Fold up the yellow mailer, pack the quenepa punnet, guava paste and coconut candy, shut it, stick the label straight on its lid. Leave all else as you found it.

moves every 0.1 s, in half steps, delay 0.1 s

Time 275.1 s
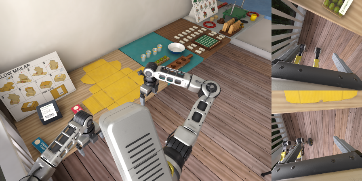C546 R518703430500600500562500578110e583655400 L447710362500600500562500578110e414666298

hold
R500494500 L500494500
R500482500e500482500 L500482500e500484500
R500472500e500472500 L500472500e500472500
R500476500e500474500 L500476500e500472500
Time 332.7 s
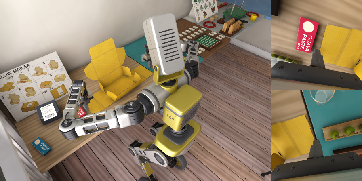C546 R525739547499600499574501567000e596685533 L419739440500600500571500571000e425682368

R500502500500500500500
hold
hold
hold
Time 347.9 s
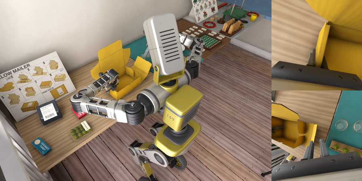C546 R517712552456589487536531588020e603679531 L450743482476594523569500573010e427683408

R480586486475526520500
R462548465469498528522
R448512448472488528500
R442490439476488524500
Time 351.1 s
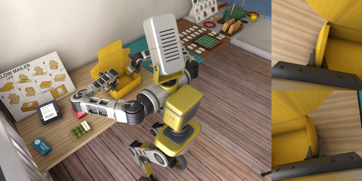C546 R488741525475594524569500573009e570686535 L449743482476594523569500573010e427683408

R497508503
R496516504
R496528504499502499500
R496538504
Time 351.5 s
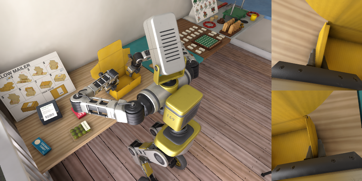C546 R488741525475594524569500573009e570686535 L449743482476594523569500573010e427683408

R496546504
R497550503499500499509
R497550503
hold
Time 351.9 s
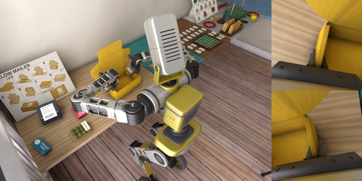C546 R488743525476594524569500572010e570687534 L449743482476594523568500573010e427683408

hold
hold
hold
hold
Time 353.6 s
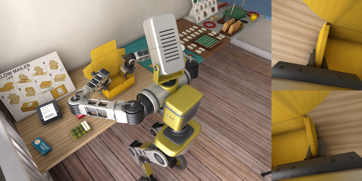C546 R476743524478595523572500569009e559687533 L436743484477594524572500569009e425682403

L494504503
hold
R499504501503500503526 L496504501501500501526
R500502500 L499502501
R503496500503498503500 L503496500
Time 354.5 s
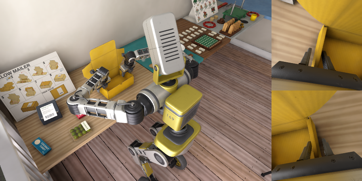C546 R477737523476594524572500570035e559685533 L436736483476594525572500570035e425679402

R520384486480504503500 L514398458496492496500
R520390503465510513500e542464511 L504414436497484497500
R511400528443516523500e564482513 L499452408499474499500
R503408548425520530531 L494488384499466499540
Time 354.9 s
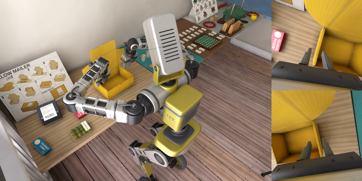C546 R481713521474596512574512566035e563676535 L439715475478595521568500574035e424669397

R497412559417522535500 L487510374499456499540e499500400
R497412562415522537500 L479516374499448499540
R497410565415522537500 L467522377497436497524
R497416562422520533500 L458526378499426496500
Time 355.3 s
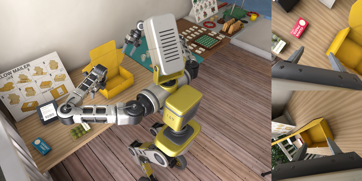C546 R481696531453583471574555539066e573678536 L437714453474595515547499588084e423669376

R497448540451512521500 L452528381499420496500
R499482513 L449528381499420496500
L448530383499420496500
R499502499 L449536390500422497500
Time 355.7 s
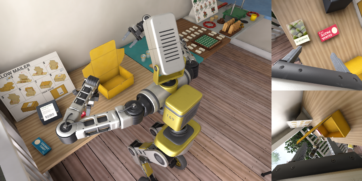C546 R481681541435552445563578500066e573681536 L426720424473596497488499599098e429672355

L459558408499434499500
L470576431499452499500
L484554462500474500500
L494520486
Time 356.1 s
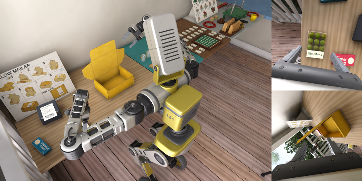C546 R481681541435553446563578500066e573681536 L418732404479597485443500582098e436675341

hold
hold
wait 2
R501500499 L500500503
hold
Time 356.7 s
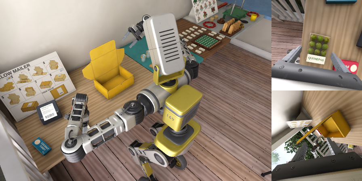C546 R481682541435553446563578500066e573681536 L417734402479597485440500580098e437675340

R501500499 L500500503
hold
hold
hold
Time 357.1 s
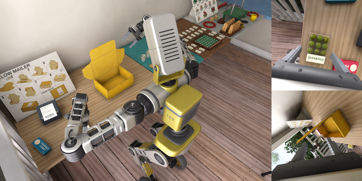C546 R481681541435553446563578500066e573681536 L417734403479597485440500580098e437675340

R500500500 L494500500500498500500
L489504500500498500497
L490530501500498500500
L496556501500500500497
L499550499
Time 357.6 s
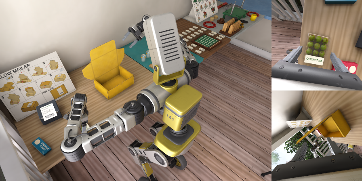C546 R481681541435553446563578500066e573681536 L415736403480597485439500579095e437675341

L501528499500500500497
L500512500
L500506500500500500497
L500504500
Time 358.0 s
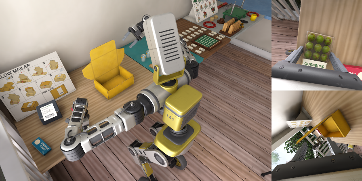C546 R481681541435553446563578500066e573681536 L415744403480597484439500579089e436676342

L500502500500500500497
hold
L500500500500500500497
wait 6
L501448504500504500500
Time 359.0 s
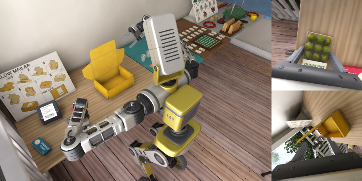C546 R481681541435553446563578500066e573681536 L415744403480597484439500579084e436676342

L507400516500510500500
L521390544500530500500
Re500502500 L535412575500552500500e469482548
L545440599499568501500
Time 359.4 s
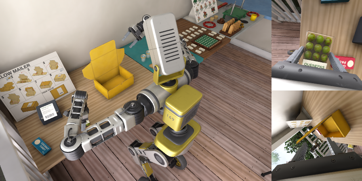C546 R481681541435553446563578500066e573681536 L417729407478597487447500585084e435675343

L551462610499576501500
L557474616500580500500
L555474617501580499500
L554476619501574499500e475484599
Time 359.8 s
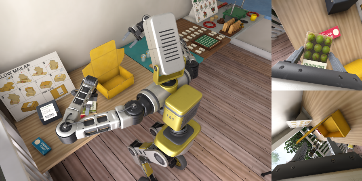C546 R481681541435553446563578500066e573681536 L426720427474596497491501600084e427672360

L551480619501568499500e483480605
L547484620500556500500
L542488622500544500500
L540492624501532499500
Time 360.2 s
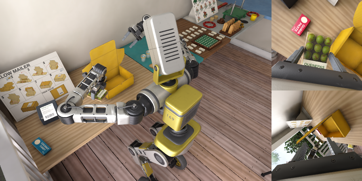C546 R481681541435553446563578500066e573681536 L438715452477597511543500590084e423668383

L537494624503526500500
L535500623501524501500
L533514615501522501500e533502598
L524556586503516500500e527518569
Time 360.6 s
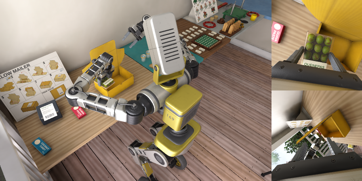C546 R481681541435553446563578500066e573681536 L447713481480597516565501576084e426668408

L513594552503508500500
L504620521
L500620506500500500500
L497592497
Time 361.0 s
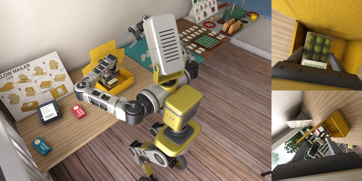C546 R481681541435553446563578500066e573681536 L451727494482597518571500570084e431675419

L497556497
L499524499
hold
hold
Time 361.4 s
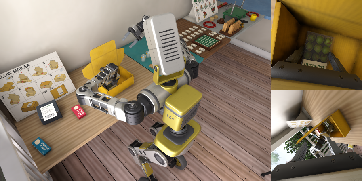C546 R481681541435553446563578500066e573681536 L451744495482597518571500570084e432682419

L500504497500500500513
hold
hold
hold
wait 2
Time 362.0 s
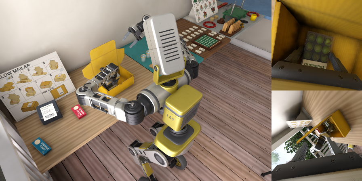C546 R481681541435553446563578500066e573681536 L451744494482597518571500570097e431683419

L500470500
L499418501e496458499
L497380497e492434494
L494372492
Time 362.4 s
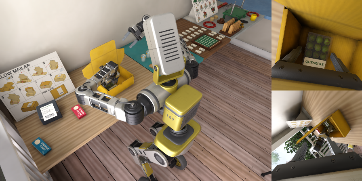C546 R481681541435553446563578500066e573681536 L451737494482597518571500570097e431679419

L480394466
L458430432
L441468404500500500472
L435492393
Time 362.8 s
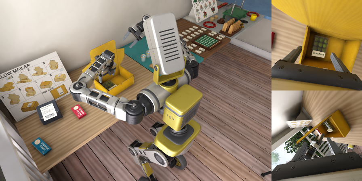C546 R481682541435553446563578500066e573681536 L446714487482597519571500570097e427668411

L434506391499502499500e479504377
L429514393
L422520400500504500500
L414528408
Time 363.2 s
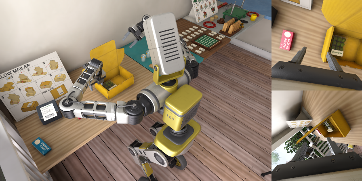C546 R481681541435553446563578500066e573681536 L432714464482597519572500569069e422669385

L408538417499504501500
L408544422497506500500
L421564435
L445592453500504500500
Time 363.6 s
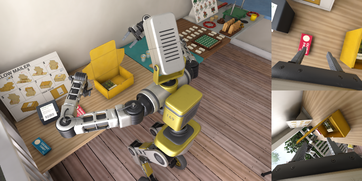C546 R481681541435553446563578500066e573681536 L413722446483597519575500567069e425674363

L469586475
L487544490
hold
hold
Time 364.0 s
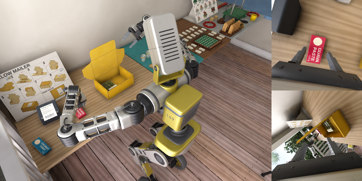C546 R481681541435553446563578500066e573681536 L405737439484597520576500565069e427678358

L501500501
L500510500500500500497e499494501
L497530497500498500500
L496536496500498500497
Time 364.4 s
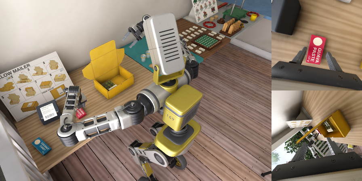C546 R481681541435553446563578500066e573681536 L405738439483597519576500565066e427677358

L497530497
L500518500500500500497
L500510500
L500504500500500500497
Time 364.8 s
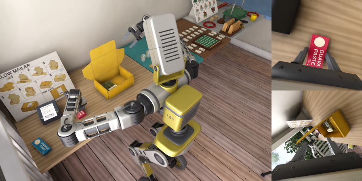C546 R481681541435553446563578500066e573681536 L404744439483597519575500566060e427678358

hold
L500500500500500500497
hold
L500500500500500500497
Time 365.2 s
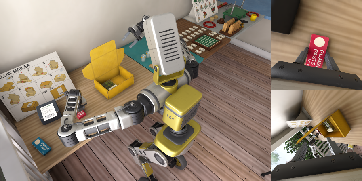C546 R481681541435553446563578500066e573681536 L404744439483597519575500566054e427679358

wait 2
L503446503
L510396510
L534384528501498501500
L559406548500496500500
